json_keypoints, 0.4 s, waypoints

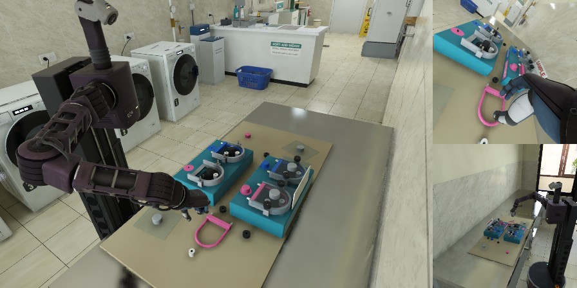R 441 -363 118, -3 3 -100, 65 76 0, 31, tips 12 18 104, 20 61 106, 5 61 105, -9 34 55, -18 33 49. Base. Camera 605 -854 691, -15 82 -55, 99 15 -5
{"arm": {"points": [444.3, -366.3, 238.2, 424.3, -381.9, 118.2, 457.1, -343.4, 118.4], "thumb": [12.4, 17.8, 104.2], "index": [20.4, 60.7, 105.5], "middle": [4.9, 61.2, 105.4], "ring": [-8.7, 33.6, 55.1], "little": [-18.2, 32.8, 49.5]}, "base": [0.0, 0.0, 0.000]}

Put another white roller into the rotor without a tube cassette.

{"arm": {"points": [438.7, -423.4, 197.9, 427.5, -446.3, 78.0, 448.8, -400.8, 77.8], "thumb": [12.5, 18.3, 104.3], "index": [20.3, 60.8, 105.5], "ring": [-8.8, 33.6, 55.1], "little": [-17.6, 32.9, 48.7]}, "base": [0.1, 0.1, 0.000]}
